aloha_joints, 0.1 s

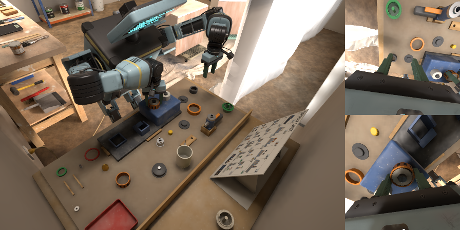R joints 146 25 -102 127 -69 75 -48, 338 -64 133, 1 0 -100, -57 -82 0, 58. L joints 150 46 -99 107 115 -97 56, 457 218 236, 1 0 -100, -9 -100 0, 51. Torso joints 394. Base. Camera 874 -552 835, -43 52 -74, 73 68 5
[2.615, 0.798, -1.736, 1.866, 2.003, -1.688, 0.975, 0.46, 2.550, 0.430, -1.783, 2.223, -1.209, 1.316, -0.836, 0.53, 0.394, 0.000, 0.000, 0.000]

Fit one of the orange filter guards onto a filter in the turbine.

[2.615, 0.798, -1.736, 1.865, 2.003, -1.688, 0.975, 0.46, 2.549, 0.430, -1.785, 2.223, -1.212, 1.315, -0.835, 0.67, 0.394, 0.000, 0.000, 0.000]
